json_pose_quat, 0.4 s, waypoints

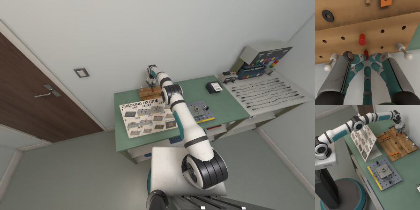R 841 254 85, 28 9 -95, 71 66 27, 22, tips 0 -20 146, 18 -6 145, 11 15 146, -11 15 146, -18 -6 146. Base. Camera 17 189 860, 59 0 -81, 0 -100 0
{"arm": {"position": [0.841, 0.254, 0.085], "rotation": [0.112, 0.403, 0.903, 0.100], "gripper": 0.022, "thumb": [0.000, -0.020, 0.146], "index": [0.018, -0.006, 0.145], "middle": [0.011, 0.015, 0.146], "ring": [-0.011, 0.015, 0.146], "little": [-0.018, -0.006, 0.146]}, "base": [0.000, 0.000, 0.000]}

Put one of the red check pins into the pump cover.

{"arm": {"position": [0.843, 0.253, 0.068], "rotation": [0.113, 0.404, 0.902, 0.099], "gripper": 0.027, "thumb": [0.000, -0.022, 0.147], "index": [0.020, -0.007, 0.147], "middle": [0.012, 0.018, 0.147], "ring": [-0.013, 0.018, 0.147], "little": [-0.021, -0.007, 0.146]}}
